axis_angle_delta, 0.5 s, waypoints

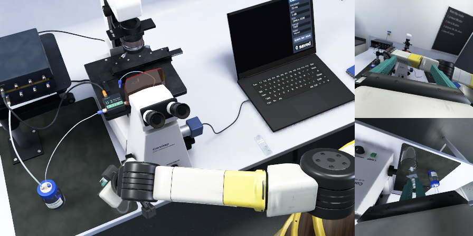R 802 189 929, 51 -22 -83, 25 96 -10, 11. L 397 347 1232, 60 -79 -9, -80 -60 4, 110. Camera 492 512 1791, 21 -55 -81, -93 -36 0

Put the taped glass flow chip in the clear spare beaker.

right position: -0.2 -1.3 -4.0; rotation: 0.37 0.14 -0.92 12.7; gripper: 0.8
left position: -0.1 -0.1 0.1; rotation: 0.71 -0.71 0.00 0.1
